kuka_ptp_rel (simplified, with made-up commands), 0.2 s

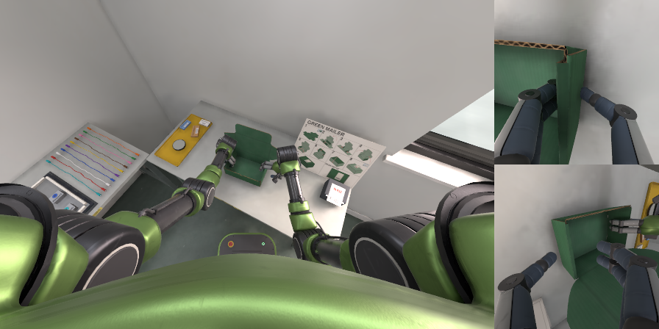R joints -8 -1 103 -7 -106 -57, 479 -114 152, 24 48 -85, 37 76 53, 60, tips 0 -39 145, 12 38 147, -12 38 146. L joints -14 27 47 -27 -71 -92, 592 111 34, -11 -22 -97, 40 88 -24, 7, tips 0 12 143, 12 -13 146, -12 -12 145. Torso joints 778. Base. Head 0 62. Camera 99 -1 964, 47 0 -88, 0 -100 0

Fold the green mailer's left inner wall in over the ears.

R: PTP_REL {A1 -2.42, A2 1.91, A3 -2.91, A4 4.03, A5 5.72, A6 5.28}
R: GRIP(60.6)
L: PTP_REL {A1 0.01, A2 0.69, A3 -2.11, A4 -0.22, A5 1.25, A6 0.67}
L: GRIP(0.0)
L: SET_thumb({thumb_x 0.0, thumb_y 6.2, thumb_z 3.2})
L: SET_index({index_x 0.0, index_y -3.3, index_z 1.9})
L: SET_middle({middle_x 0.0, middle_y -2.3, middle_z 0.7})
